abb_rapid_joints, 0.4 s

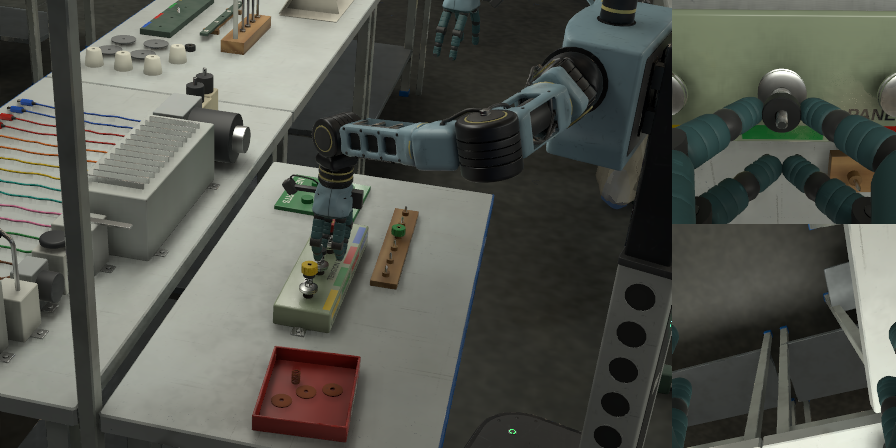R joints 112 55 -94 111 -73 98 147, 426 -204 285, 0 0 -100, 0 100 0, 112, tips 19 -66 131, 19 66 131, -19 66 131, -19 -66 131. L joints 40 93 -55 112 -94 75 -54, 376 436 90, 0 0 -100, 27 -96 0, 18, tips 19 16 131, 19 -18 131, -19 -9 128, -19 7 128. Torso joints 751. Base. Camera -331 1830 981, 40 -79 -47, -88 -48 6
T_ROB_R: MoveAbsJ [111.9,54.7,-94.3,111.4,-73.2,98.0,147.5], vmax, fine, tool0;
T_ROB_R: g_MoveTo 111.7;
T_ROB_R: Set_thumb [18.6,-65.8,131.2];
T_ROB_R: Set_index [18.6,65.7,131.2];
T_ROB_R: Set_middle [-18.6,65.7,131.2];
T_ROB_R: Set_ring [-18.6,-65.7,131.2];
T_ROB_L: MoveAbsJ [40.0,92.8,-55.4,112.1,-94.1,74.7,-54.0], vmax, fine, tool0;
T_ROB_L: g_MoveTo 17.6;
T_ROB_L: Set_thumb [18.6,15.5,130.9];
T_ROB_L: Set_index [18.6,-18.3,131.3];
T_ROB_L: Set_middle [-18.6,-8.8,128.4];
T_ROB_L: Set_ring [-18.6,6.7,128.5];
Set_torso [751.2];
Set_base [0.0,0.0,0.0];

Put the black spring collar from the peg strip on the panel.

T_ROB_L: MoveAbsJ [42.7,94.6,-51.9,115.0,-91.1,80.1,-52.9], vmax, fine, tool0;
T_ROB_L: g_MoveTo 36.6;
T_ROB_L: Set_thumb [18.6,26.1,131.0];
T_ROB_L: Set_index [18.6,-26.1,131.3];
T_ROB_L: Set_middle [-18.6,-23.7,130.6];
T_ROB_L: Set_ring [-18.6,23.8,130.6];
Set_base [0.0,-0.1,0.0];
